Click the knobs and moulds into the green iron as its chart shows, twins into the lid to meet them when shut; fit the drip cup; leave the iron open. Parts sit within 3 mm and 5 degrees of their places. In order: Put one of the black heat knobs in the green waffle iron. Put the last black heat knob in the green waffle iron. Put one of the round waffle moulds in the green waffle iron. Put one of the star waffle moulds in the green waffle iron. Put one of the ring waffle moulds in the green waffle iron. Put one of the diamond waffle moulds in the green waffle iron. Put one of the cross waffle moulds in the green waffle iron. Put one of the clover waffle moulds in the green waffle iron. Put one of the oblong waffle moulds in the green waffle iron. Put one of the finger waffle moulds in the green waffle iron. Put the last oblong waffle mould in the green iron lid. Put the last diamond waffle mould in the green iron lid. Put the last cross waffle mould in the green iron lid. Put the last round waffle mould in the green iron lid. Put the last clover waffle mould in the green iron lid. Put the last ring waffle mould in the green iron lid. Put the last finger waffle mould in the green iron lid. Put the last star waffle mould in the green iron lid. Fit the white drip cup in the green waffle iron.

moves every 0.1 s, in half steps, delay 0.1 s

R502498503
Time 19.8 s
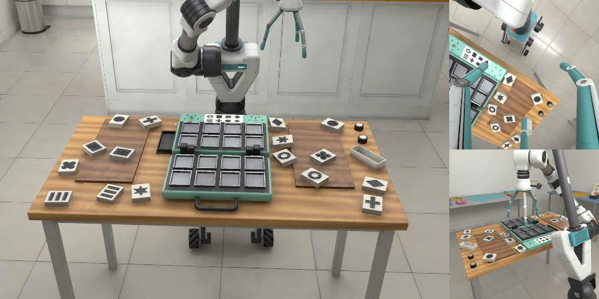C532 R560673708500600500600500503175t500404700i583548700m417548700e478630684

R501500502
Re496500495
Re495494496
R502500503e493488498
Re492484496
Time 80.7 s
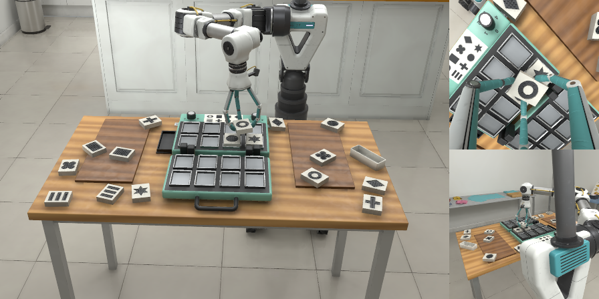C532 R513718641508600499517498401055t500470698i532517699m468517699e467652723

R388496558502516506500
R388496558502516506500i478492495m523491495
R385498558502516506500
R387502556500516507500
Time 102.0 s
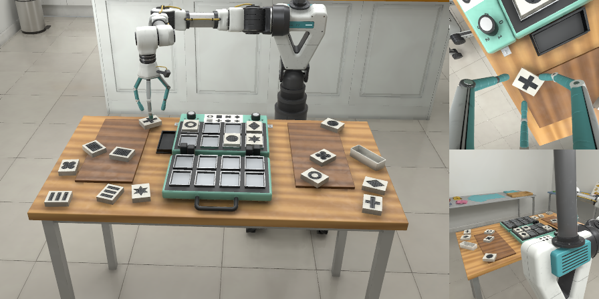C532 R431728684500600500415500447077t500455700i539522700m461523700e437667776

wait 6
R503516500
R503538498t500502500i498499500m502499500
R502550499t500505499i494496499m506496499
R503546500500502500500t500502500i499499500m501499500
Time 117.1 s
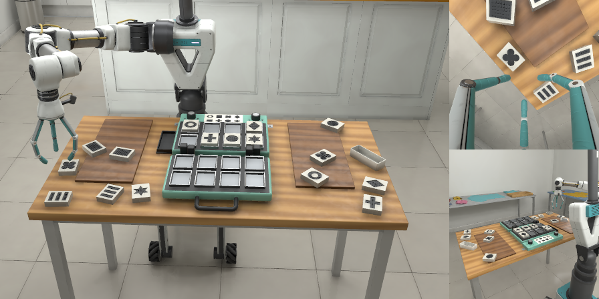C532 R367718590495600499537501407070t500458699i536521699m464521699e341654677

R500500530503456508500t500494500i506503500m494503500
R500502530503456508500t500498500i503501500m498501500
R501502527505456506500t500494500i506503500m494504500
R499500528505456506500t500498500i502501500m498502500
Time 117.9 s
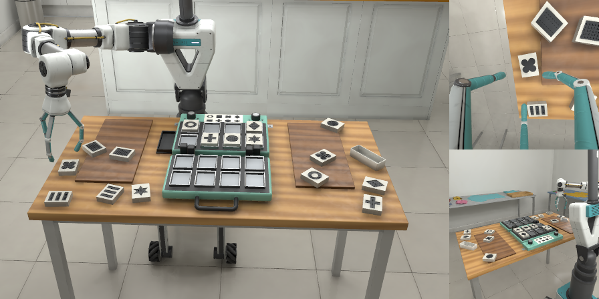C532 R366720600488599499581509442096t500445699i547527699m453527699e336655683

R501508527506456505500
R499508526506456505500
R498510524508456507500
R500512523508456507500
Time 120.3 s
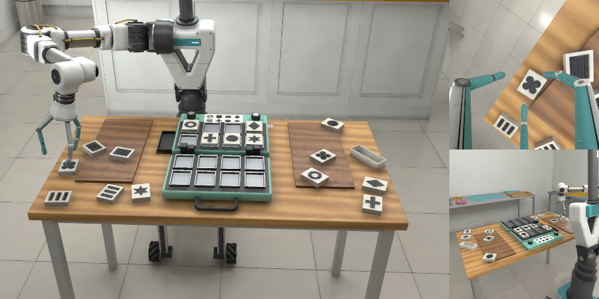C532 R365729608480598498598521505097t500445699i548527699m453527699e332658688

R494536499t500501500i499500500m501499500
R492550499t500506500i493496500m507496500
R493546500t500502500i498499500m501499500
R496528501500500500500
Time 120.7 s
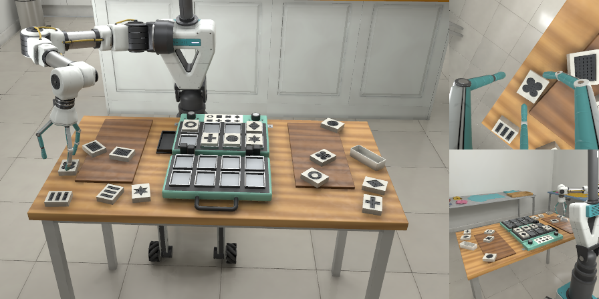C532 R363734607480598499598520505093t500447699i546527699m455526699e332660688

R500510503
hold
Rt500503500i497498500m503498500
Rt500505500i496497500m505497500
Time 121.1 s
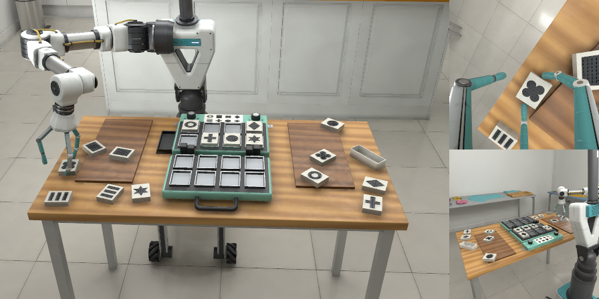C532 R363738607480598499598520505092t500448699i545526699m454526699e332662688

R501498502t500505500i496497500
Rt500502500i498499500m502499500
Rt500505500i492496500m507496500
Rt500510499i486492498m513492498
Rt500514498i481490497m518490497
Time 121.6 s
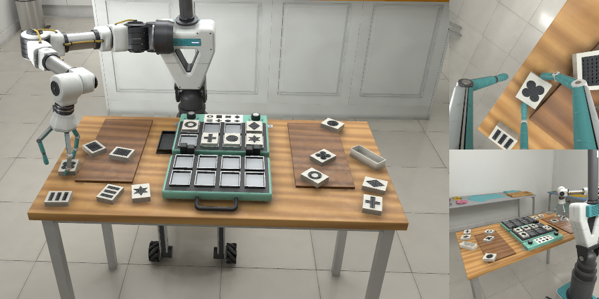C532 R363738607480598499598520505081t500453699i541523699m459523699e332662688

Rt500497501i499501500m501501500
Ri499504501m501504501
Ri499506500m502506501
Ri498504500
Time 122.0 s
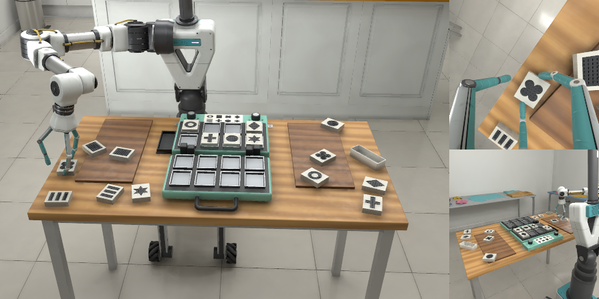C532 R362738607480598499598520505078t500457699i541521700m459521699e332662688

Rm504502500
Ri497501500
hold
Ri496500500m504500500
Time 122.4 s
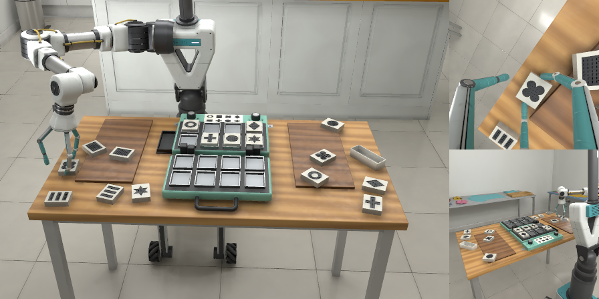C532 R363738607480598499598520505081t500455700i541525700m459524700e332662688

Ri496499500
Rm505499500
Ri495499500
R501496502i495498500
R504480502i494498499m505498499
R505460504
R522432509i494498499m506498499
R539414515500502500500i494498499m506498499e511466491
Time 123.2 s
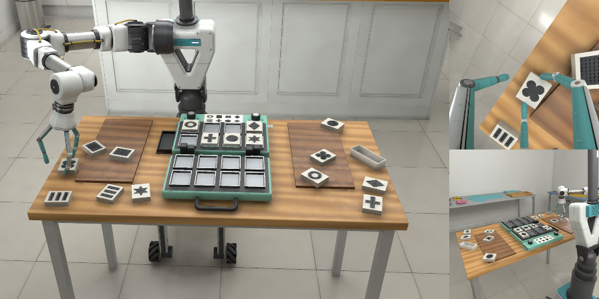C532 R363736607480598499598520505080t500455700i541524700m459524700e332661688

R568414526e516462485
R590426535m507498500e521464479
R607450541501502502500i493498500e523468475
R616466542
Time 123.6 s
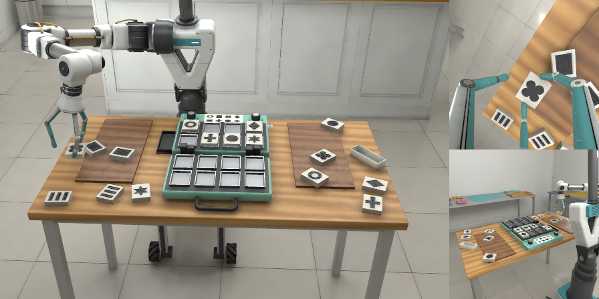C532 R373722611480598499598520504080t500455700i541523699m459523699e334655687

R620482544500504500500m507498499
R622490545i492498499m508498499
R622494548
R624496546502502499500e549478452
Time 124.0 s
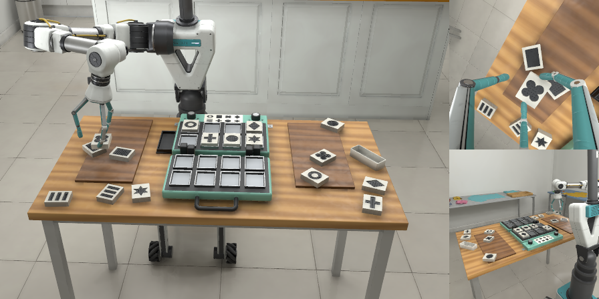C532 R394718618479598499598521502079t500455700i541523700m460523700e340650680

R622498545e554476451
R622498545502502499500i492498499e560478449
R621498546502502499500i491498499m509498499e567478449
R621496546
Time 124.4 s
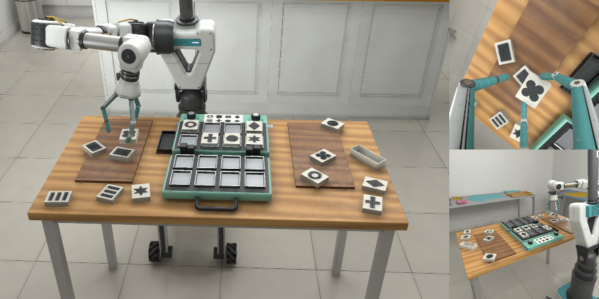C532 R416718626479598499598521501079t500455700i540523700m460523700e351646670

R621496546500502497500
R621496546500504497500m509498499
R621496546m509498498
R622496545i490498499m510498498e594480458
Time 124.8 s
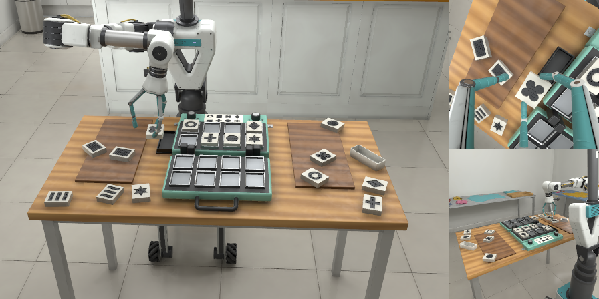C532 R437718634479598500598521500079t500455700i540523700m460523700e365641661

R621498546500502500500e600476463
R622496545
R622496548
R621498546500502497500i489498498
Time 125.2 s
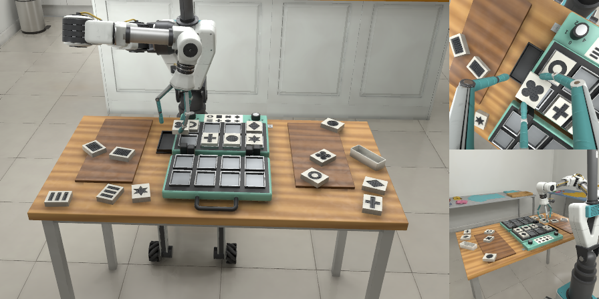C532 R459718642479598500598521498079t500455700i540523700m460523699e385637653

R621498546
R620498544m510498499e613494489
R620498544500502500500m511498499e614494494
R616502542500504500500i489499499e610496499
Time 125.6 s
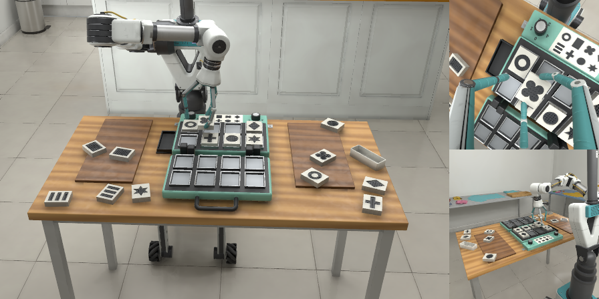C532 R481718650479598500598521497079t500455700i540522699m460523699e405635649

R600504539
R579508530
R546510518m512498499
R522510509
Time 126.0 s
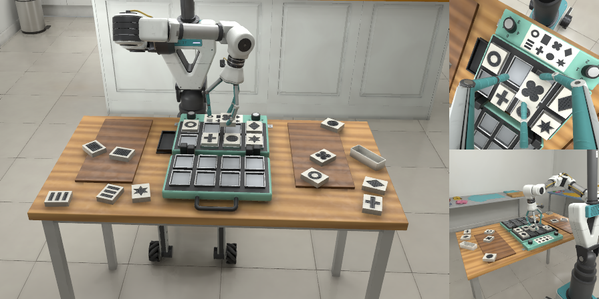C532 R499719657478598501598522496079t500455700i540523699m460523699e424635650

R505510504
Ri488498499
R500504503
Rm513498500
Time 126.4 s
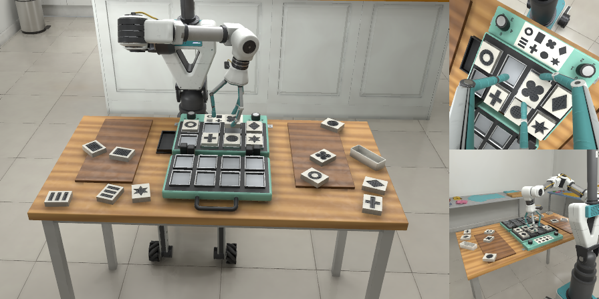C532 R502721658479598501598521496079t500455700i540523699m460523699e427636650

hold
R501498502m513498499
hold
hold
R502512503499500498500i487497499m513498498
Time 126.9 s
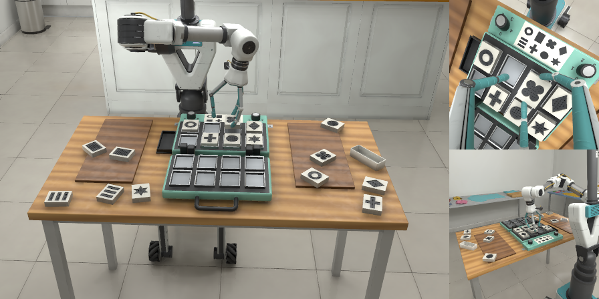C532 R502721658479598501598521496079t500455700i540523699m460523700e427636649

R502524503498500497500
R502530503m513498498
R501526502i486497499m513498498
R502518503499500498500
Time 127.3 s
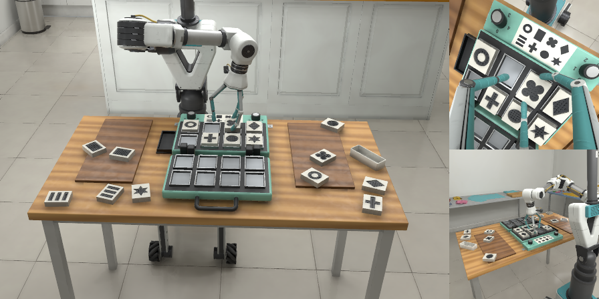C532 R502725658480598500598520495079t500455700i540523700m460523700e426638649

hold
R501502502
R501500502t500497500i488499499m511499499
Rt500493500i493501499m507502499
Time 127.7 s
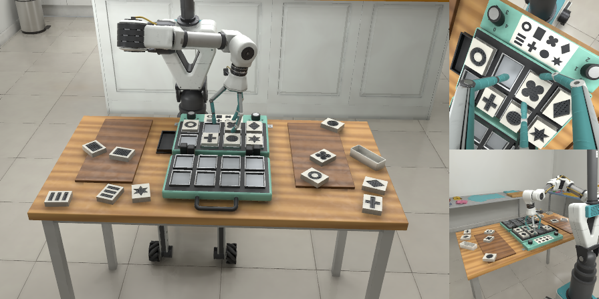C532 R502727658481598499598519495079t500455700i540523700m460523700e426639648

R501498502i494502499m506503499
Ri495503499m505503499
Ri495503499m504503499
Ri496503500m503502500
Ri497502500m502502500
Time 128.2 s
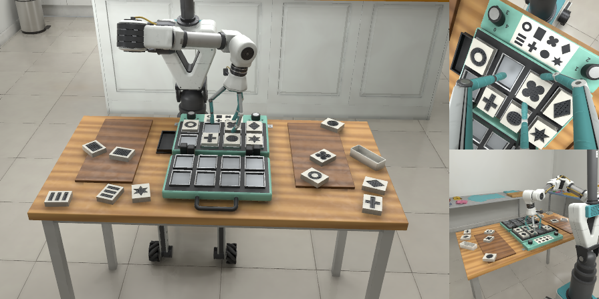C532 R502727658481598500598519495086t500448700i541525699m459525699e426639648

Ri498503500m502502500
Ri498502500m501502500
Ri499502500m500502500
Ri500502500m499502500
Rm499501500
Ri501501500m498501500
R501490502i501500500m497499500
R501484502t500501500i501499500m498498500
